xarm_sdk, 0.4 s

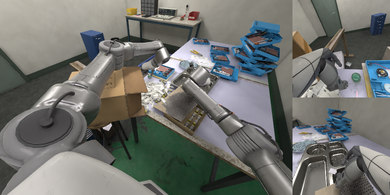R 823 116 832, 35 39 -85, 74 -67 0, 16, tips 16 29 122, 18 74 123, 7 47 80, -11 44 71. L 750 478 819, 29 15 -95, 45 -89 0, 33, tips 13 -17 134, 16 -85 135, 7 -47 80, -11 -44 71. Camera 123 48 1315, 58 40 -71, 57 -82 0
right.set_servo_cartesian([822.7, 116.1, 832.3, -179.8, -31.8, 47.6])
right.set_gripper_position(127)
right.move_thumb(16.0, 28.5, 122.5)
right.move_index(17.9, 73.6, 123.5)
right.move_middle(6.7, 47.0, 80.3)
right.move_ring(-10.8, 43.7, 71.1)
left.set_servo_cartesian([749.8, 477.8, 819.2, -179.8, -19.0, 26.7])
left.set_gripper_position(267)
left.move_thumb(13.1, -17.1, 134.0)
left.move_index(16.4, -84.9, 135.5)
left.move_middle(6.5, -46.9, 80.5)
left.move_ring(-11.1, -43.9, 71.2)

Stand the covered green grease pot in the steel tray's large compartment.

right.set_servo_cartesian([853.8, 140.2, 805.9, -179.9, -31.9, 47.7])
right.set_gripper_position(128)
right.move_thumb(16.1, 28.3, 122.5)
right.move_index(17.8, 73.7, 123.5)
right.move_middle(6.6, 47.0, 80.6)
right.move_ring(-10.8, 43.7, 71.2)
left.set_servo_cartesian([767.7, 492.8, 786.2, -179.9, -19.0, 24.0])
left.move_thumb(12.9, -17.0, 133.9)
left.move_index(16.3, -85.1, 135.5)
left.move_middle(6.5, -46.9, 80.8)
left.move_ring(-11.1, -44.0, 71.4)
